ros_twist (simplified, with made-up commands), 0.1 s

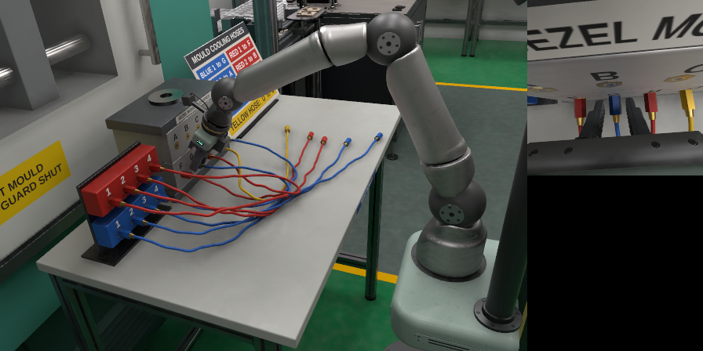R 652 47 69, 50 -1 -87, -2 -100 0, 29. Base. Camera 47 943 664, 37 -77 -52, -92 -39 -8

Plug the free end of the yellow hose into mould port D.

twist: {linear: {x: -0.050, y: 0.000, z: 0.075}, angular: {x: 0.00, y: 0.01, z: -0.08}}
gripper: {position: 0.029}
cmd_vel: {linear: {x: 0.000, y: 0.000}, angular: {z: 0.00}}
